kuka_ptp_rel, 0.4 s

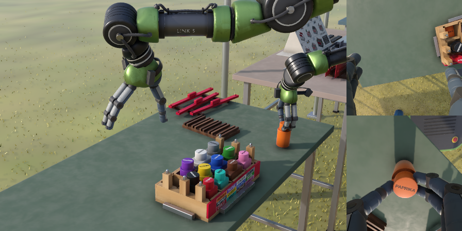R joints -2 -42 119 -41 -81 -80, 188 -289 868, 0 0 -100, 0 100 0, 26, tips 0 -22 145, 12 22 146, -12 21 147. L joints -8 61 29 20 -115 32, 736 88 1092, 17 -2 -99, -92 -36 -15, 126, tips 0 75 145, 12 -74 147, -12 -74 147. Torso joints 769. Base. Camera 829 1111 1529, -16 -91 -39, -98 18 -1

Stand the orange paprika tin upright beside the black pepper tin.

R: PTP_REL {A1 -7.49, A2 1.79, A3 10.99, A4 0.51, A5 -8.52, A6 -9.82}
R: GRIP(11.7)
R: SET_index({index_x 0.0, index_y -1.1, index_z -0.1})
L: PTP_REL {A1 -0.01, A2 0.31, A3 -0.67, A4 -0.05, A5 0.31, A6 -0.12}
